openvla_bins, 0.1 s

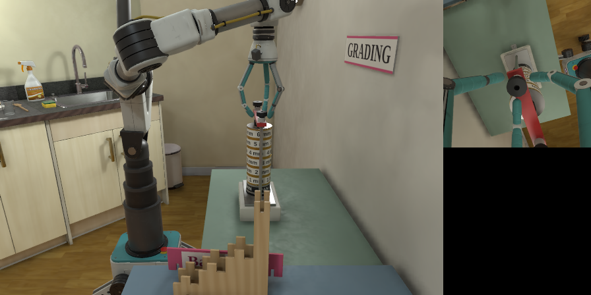R 118 -102 957, 2 94 33, -64 -25 72, 46, tips 0 -30 199, 25 14 199, -25 14 199. Base. Camera 569, -2 -95 -33

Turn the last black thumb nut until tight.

127 129 129 127 86 115 68 128 128 128 128 128 128 128 128 128 128 128 128
